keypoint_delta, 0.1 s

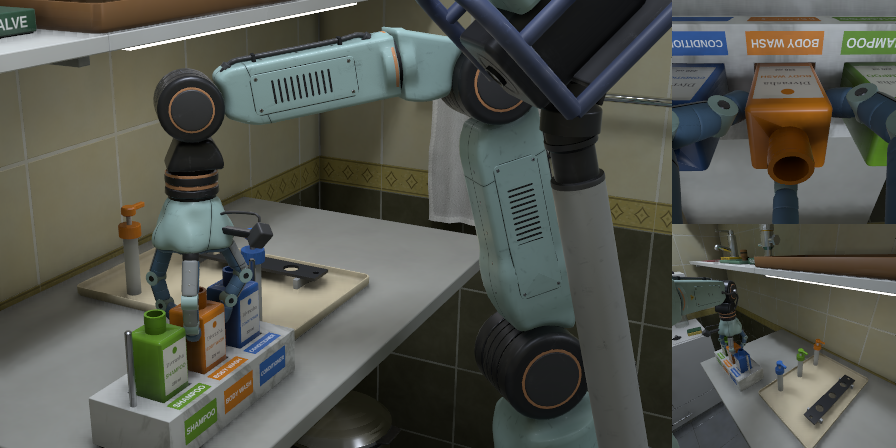R -161 465 1020, 0 100 -4, -85 -2 -53, 45, tips 0 -30 144, 29 18 145, -22 15 142. Base. Camera 1428, 0 32 95, 100 0 0

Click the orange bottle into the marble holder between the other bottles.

R498507496492499496517501513t500532483i459475473m534479478 B500500500
